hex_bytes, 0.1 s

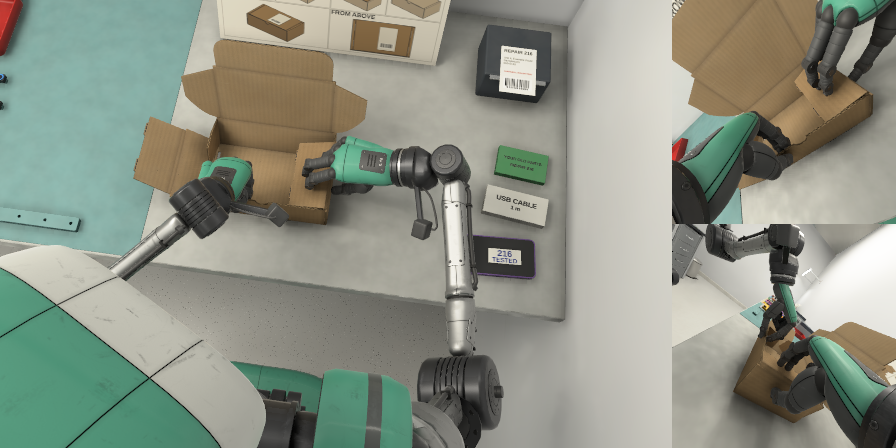R 7 965 423, -49 86 11, -85 -51 13, 34, tips 15 23 124, 24 72 125, 6 74 126, -10 40 66, -21 39 60. L -133 978 397, -1 100 -5, -15 -5 -99, 0, tips 15 -40 123, 22 -52 125, 7 -52 124, -10 -43 56, -22 -42 51. Base. Camera 1829, 2 94 34, 100 -3 0

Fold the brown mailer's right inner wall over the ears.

800800800800800800AD68008008007FA7F48018007EE802800800800800800800800800800800800800FFF7F387582D8097BF81A8097BF820800800800800800800800800800
